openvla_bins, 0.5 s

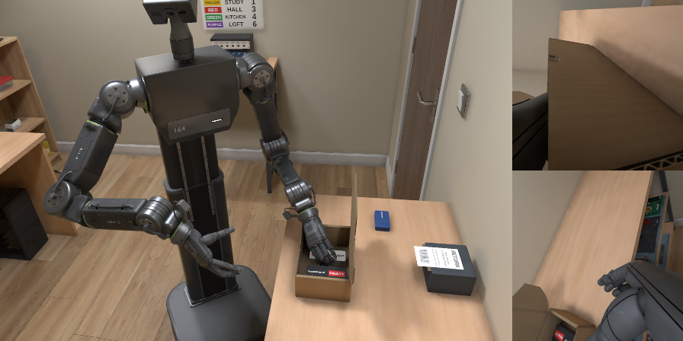R -53 189 986, 91 2 42, 17 90 -40, 81, tips 13 -10 103, 18 89 104, 3 90 105, -11 90 102, -24 88 86. L 211 250 1235, 64 70 32, 18 -54 82, 56, tips 13 -5 104, 18 -73 106, 3 -74 105, -11 -74 102, -23 -73 92. Base. Camera 912, -6 -84 -54

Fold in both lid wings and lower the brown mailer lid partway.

128 128 128 128 128 128 255 128 128 128 128 128 128 128 128 128 128 128 128 128 128 128 119 70 104 128 128 128 175 128 128 128 128 128 128 128 128 128 128 128 128 128 128 128 128 128 128
